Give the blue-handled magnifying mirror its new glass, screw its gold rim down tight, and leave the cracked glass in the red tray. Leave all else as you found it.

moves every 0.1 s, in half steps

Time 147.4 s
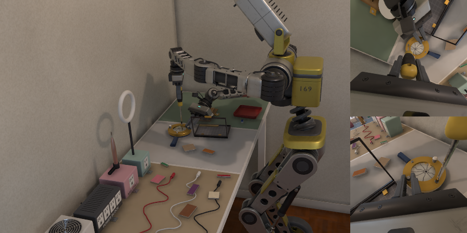C524 R498725712440550438428499569012e601699766 L490690727499600500502500400032e520637661

L500506498500394498500
L500506498500394498500
L502506498500396500500
L502506498500396500500
L502506498500396498500
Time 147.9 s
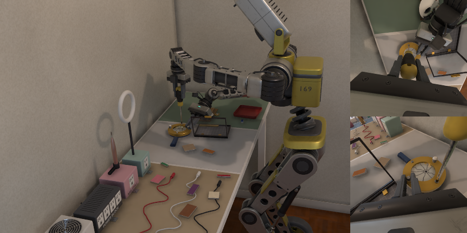C524 R498725712440550438428499569012e601699766 L491690727499600500584501446032e519637660

L502506500500396498500
L502506500500396498500
L502506500500394498500
L502506500500394498500
L502506502500396498500
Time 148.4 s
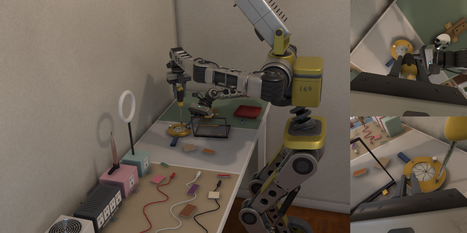C524 R498725712440550438428499569012e601699766 L491690727499600501592500540032e519637660

L502506502500396498500
L502506502500396498500
L502506502500396498500
L503506503500396498500
L501506504500396498500e506494509
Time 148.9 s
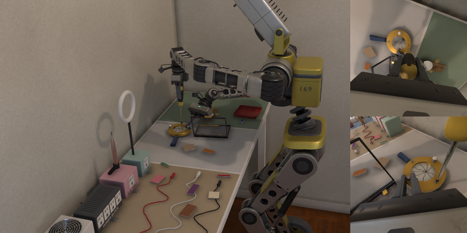C524 R498725712440550438428499569012e601699766 L491690727499600500519500598032e519636660

L500506502500396498500
L500506502502396498500
L500506502502396498500
L498506502500394498500
L498506502500394498500
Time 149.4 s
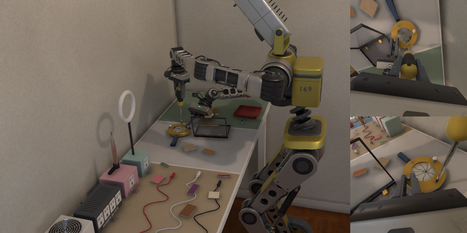C524 R498725712440550438428499569012e601699766 L491690728499600500429499571032e520635662

L498506502502396498500
L498506500502404498500
L498506502502438498500
hold
L500506502
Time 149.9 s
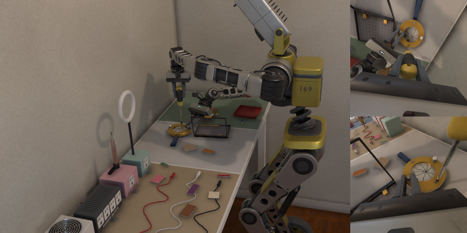C524 R498725712440550438428499569012e601699766 L491690728499600500403499522032e521635662

hold
L500504502
L500496502
L500488502500508498500
L502488502500546498500
R502516502 L502496500500586500500
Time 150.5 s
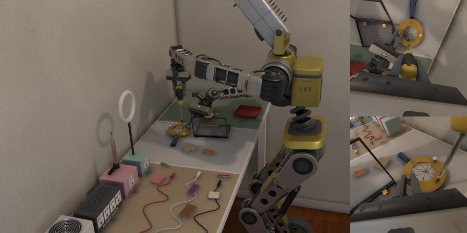C524 R498725712440550438428499569012e601699766 L491688728500600500411500545032e521634663

L500500498500606500500
L500500500500610500500
L502500500500612500500
L502502498500612500500
L500502498500610500500
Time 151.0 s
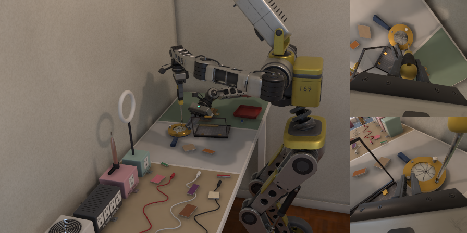C524 R498725712440550438428499569012e601699766 L492688727500600500493500600032e520634661

L500502498500610500500
L500500498500610500500
L498500498500612500500
L498500498500612500500
L498502498500610500500
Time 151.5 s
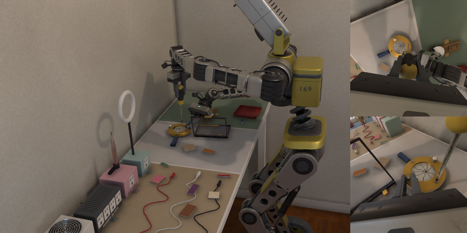C524 R498725712440550438428499569012e601699766 L492688727500600500583500556032e519635660

L498502498500610500500
L496500499500610500500
L496500499500612500500
L496500501500612500500
L496500501500610500500
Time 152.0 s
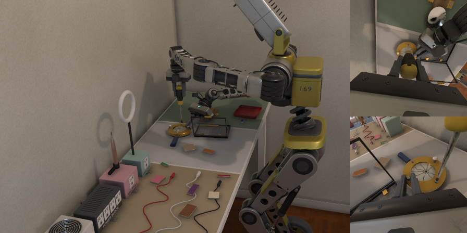C524 R498725712440550438428499569012e601699766 L491688726500600500590500457032e519635660

L496500501500610500500
L496502501500612500500
L498502502500612500500
L498500502500610500500
L498502502500604500500
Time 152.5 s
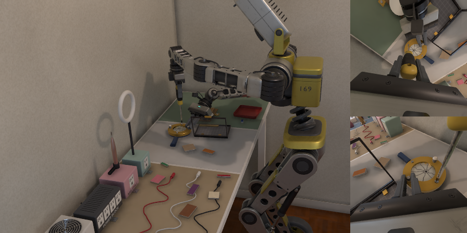C524 R498725712440550438428499569012e601699766 L490688727500600500509500400032e519636661

L498510502500578500500
L498516502500540500500
L498512500500478500500
L500506500500424500500
L500506498500400500500
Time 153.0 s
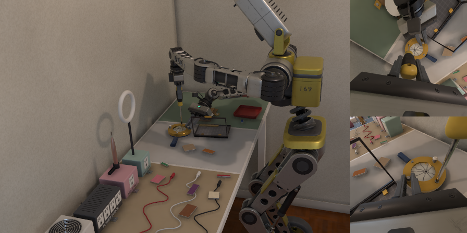C524 R498725712440550438428499569012e601699766 L490690727499600500518500402032e520637661

L500506498500394498500
L502506498500394498500
L502506498500394500500
L502506498500394498500
L502506500500392498500
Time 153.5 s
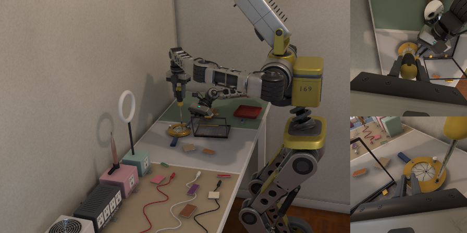C524 R498725712440550438428499569012e601699766 L491690727500600501592500460032e519636660

L504506499500392498500
L504504499500394498500
L502506502500394498500
L502506502500394498500
L502506502500392498500
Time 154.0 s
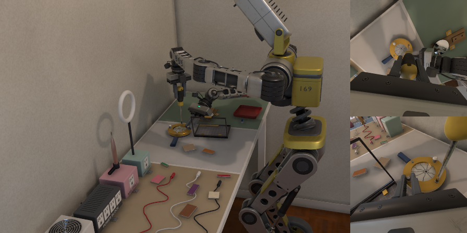C524 R498725712440550438428499569012e601699766 L491690727499600501584500554032e519636660

L502504502500392498500
L503506503500394498500
L503506503500394498500
L500506502500394498500
L500504502502394498500
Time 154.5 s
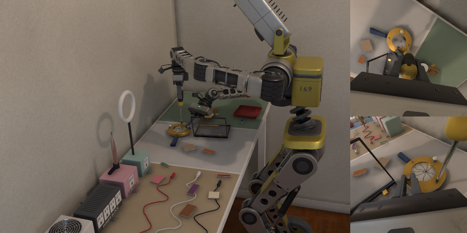C524 R498725712440550438428499569012e601699766 L491690727499600500502500600032e520636661

L500504502502392498500
L498506502502392498500
L498506502502394498500
L498504502502394498500
L498506502500394498500
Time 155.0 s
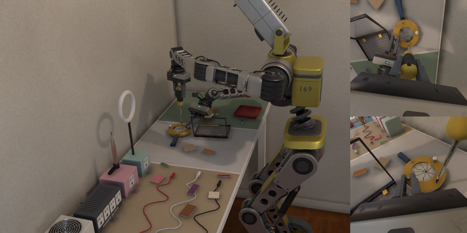C524 R498725712440550438428499569012e601699766 L491690728499600500418499557032e520635661

L498506502500400498500
L498506502502436498500
hold
hold
hold
L500496502
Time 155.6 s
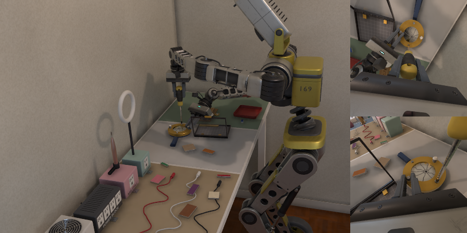C524 R498725712440550438428499569012e601699766 L491690728500600500403500523032e521635662

L500488502500506500500
L502488502500544498500
L502496500500586498500
L502500500500606500500
L500500498500610500500
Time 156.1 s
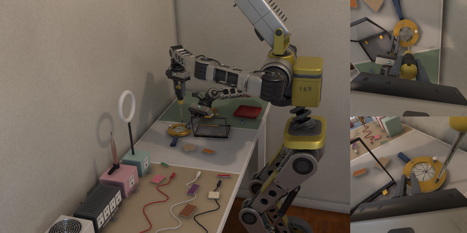C524 R498725712440550438428499569012e601699766 L491688728500600500436500577032e520634662

L500502498500612500500
L500502498500612500500
L502500500500610500500
L500500498500610500500
L500502498500612500500
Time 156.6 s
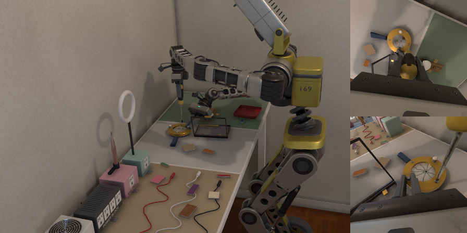C524 R498725712440550438428499569012e601699766 L492688727500600500534500594032e520635661

L500502498500612500500
L498500498500610500500
L496500499500610500500
L496500499500610500500
L498500498500610500500
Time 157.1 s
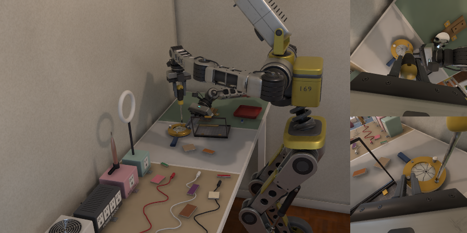C524 R498725712440550438428499569012e601699766 L491688727500600500598500518032e519635660

L498500498500612500500
L496502501500612500500
L496502501500610500500
L498500500500610500500
L496500501500612500500
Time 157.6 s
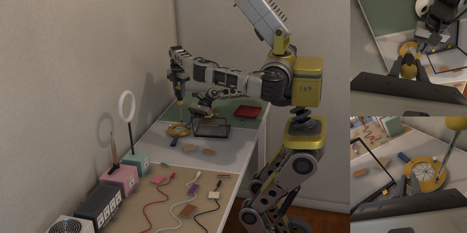C524 R498725712440550438428499569012e601699766 L491688726500600501565500424032e519636660

L497502503498612500500
L498502502498610500500
L498502502500606500500
L497508503500578500500
L498514500500538500500
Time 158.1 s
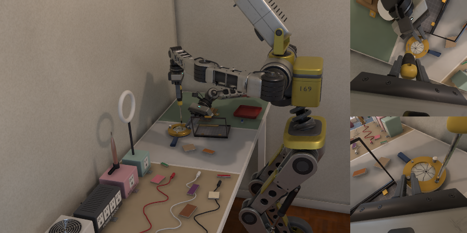C524 R498725712440550438428499569012e601699766 L490689727500600500487500401032e520636661

L500512500500478500500
L500506498500424500500
L500506498500400498500
L500506498500394498500
L502504498500394498500
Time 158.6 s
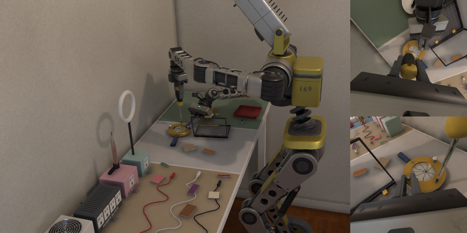C524 R498725712440550438428499569012e601699766 L490690727500600500555500416032e519637661

L502504498500394500500
L502506500500394498500
L502506500500394498500
L504506499500394498500
L504504499500394498500
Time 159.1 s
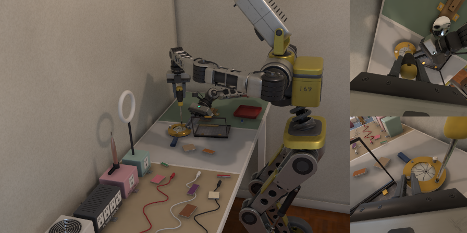C524 R498725712440550438428499569012e601699766 L491690727499600501600501498032e518636660

L502504502500394498500
L502506502500394498500
L502504502500394498500
L502504502500394498500
L503506503500392498500
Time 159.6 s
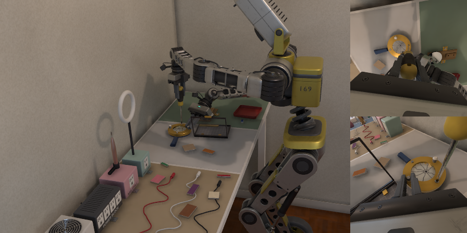C524 R498725712440550438428499569012e601699766 L491690727499600501557500582032e519636660

L503506503500392498500
L501504504500394498500
L500504502502394498500
L500504502502394498500
L498504502502394498500
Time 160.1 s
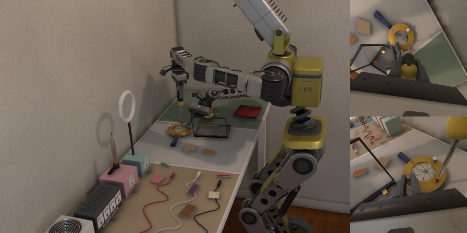C524 R498725712440550438428499569012e601699766 L491690727499600500463499593032e519636661

L498504502500394498500
L498504502502394498500
L498506502502394498500
L498506502502402498500
L500506502500438498500
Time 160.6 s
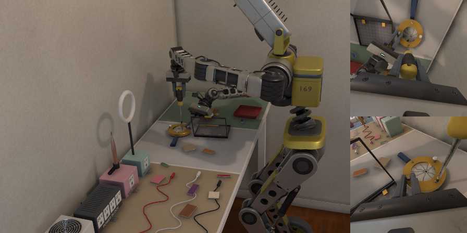C524 R498725712440550438428499569012e601699766 L491690728499600500404499527032e520635662

L500506502500476498500
hold
hold
L500496502
L500488502502506498500
L502488500502546498500
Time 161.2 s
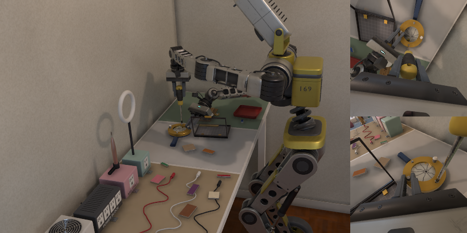C524 R498725712440550438428499569012e601699766 L491689728500600500403500525032e521635663

L500496498500588500500
L500500500500606502500
L502500502500610500500
L502500500500610500500
L502502500500610500500
